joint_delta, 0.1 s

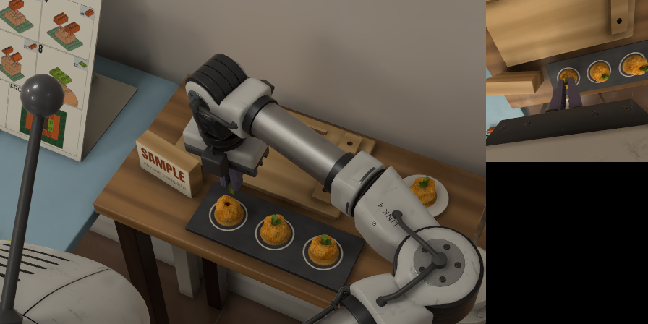R joints 34 100 -84 114 -83 90 -106, 663 184 863, 8 1 -100, 12 -99 0, 7. Torso joints 524. Camera 88 -256 1840, 50 36 -79, 56 -83 -3

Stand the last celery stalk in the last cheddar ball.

R501500500504500499503498
